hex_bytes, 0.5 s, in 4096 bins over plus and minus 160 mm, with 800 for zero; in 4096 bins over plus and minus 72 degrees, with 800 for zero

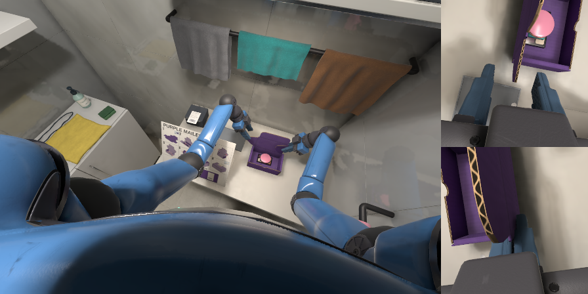R 343 754 394, -48 87 15, 31 0 95, 6. L 149 707 463, 52 84 -16, -30 1 -96, 45. Base. Camera 876, 0 88 47, 100 0 0

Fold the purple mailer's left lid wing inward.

800800800800800800FEE7235F493F800800800841800800800
